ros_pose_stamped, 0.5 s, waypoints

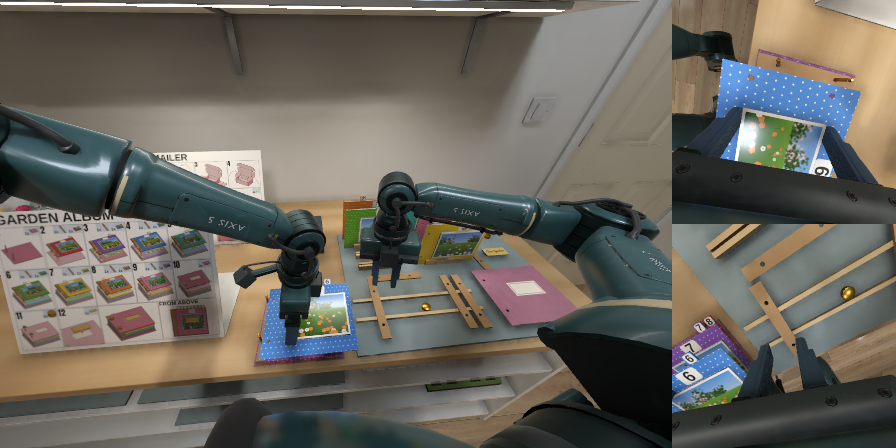R 374 -238 113, -9 2 -100, -51 -86 3, 28. L 378 -33 90, 4 17 -98, 97 -25 0, 94. Base. Camera 111 -30 512, 75 -27 -61, -34 -94 0
right_pose: {position: {x: 0.3745, y: -0.2384, z: 0.1134}, orientation: {x: 0.963, y: -0.266, z: -0.047, w: 0.004}}
right_gripper: {position: 0.0280}
left_pose: {position: {x: 0.3780, y: -0.0326, z: 0.0903}, orientation: {x: -0.788, y: -0.610, z: -0.068, w: 0.054}}
left_gripper: {position: 0.0940}
base: {forward: 0.0000, left: 0.0000, turn_left: 0.000}

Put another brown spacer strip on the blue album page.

right_pose: {position: {x: 0.3694, y: -0.2324, z: 0.0610}, orientation: {x: 0.993, y: -0.119, z: -0.001, w: 0.003}}
left_pose: {position: {x: 0.3815, y: -0.0301, z: 0.0896}, orientation: {x: -0.789, y: -0.608, z: -0.069, w: 0.052}}
left_gripper: {position: 0.0841}
base: {forward: 0.0001, left: 0.0002, turn_left: 0.000}
